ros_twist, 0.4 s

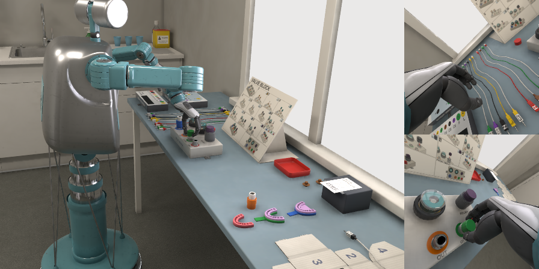R 439 -134 87, 0 0 -100, 53 -85 0, 25, tips 10 27 124, 25 66 126, 7 67 125. L 453 308 165, 0 0 -100, -100 0 0, 34, tips 15 -22 124, 24 -72 125, 6 -71 125. Base. Camera -139 -1689 716, 35 86 -36, 93 -36 3

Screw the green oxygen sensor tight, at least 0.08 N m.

right_twist: {linear: {x: 0.000, y: -0.002, z: 0.027}, angular: {x: 0.00, y: 0.00, z: 0.17}}
right_gripper: {position: 0.037}
right_thumb: {thumb_x: 0.009, thumb_y: -0.013, thumb_z: 0.000}
right_index: {index_x: -0.001, index_y: 0.017, index_z: 0.000}
right_middle: {middle_x: 0.000, middle_y: 0.015, middle_z: 0.000}
left_twist: {linear: {x: 0.000, y: 0.000, z: 0.000}, angular: {x: 0.00, y: 0.00, z: 0.00}}
left_gripper: {position: 0.034}
left_thumb: {thumb_x: 0.000, thumb_y: 0.000, thumb_z: 0.000}
left_index: {index_x: 0.000, index_y: 0.000, index_z: 0.000}
left_middle: {middle_x: 0.000, middle_y: 0.000, middle_z: 0.000}
cmd_vel: {linear: {x: 0.000, y: 0.000}, angular: {z: 0.000}}
